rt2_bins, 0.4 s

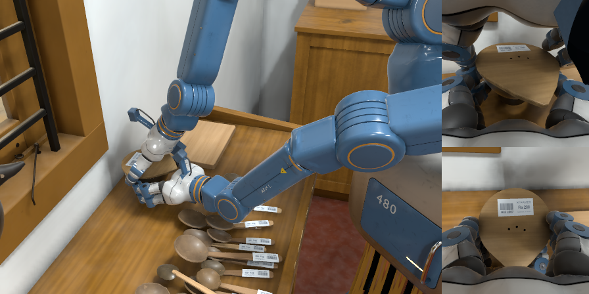R 491 -431 874, 30 -46 -83, -78 -63 7, 101, tips 0 -64 117, 15 54 120, -15 65 117. L 481 -410 837, 45 -88 -16, -87 -47 13, 84, tips 0 56 116, 14 -53 117, -15 -50 117. Camera 731 377 1448, -39 -74 -55, -89 46 -1

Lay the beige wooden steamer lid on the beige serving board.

0 128 128 134 128 128 128 63 128 128 128 128 128 128 128 128 128 128 128 128 128 128 128 99 128 128 128 129 128 129 128 128 128
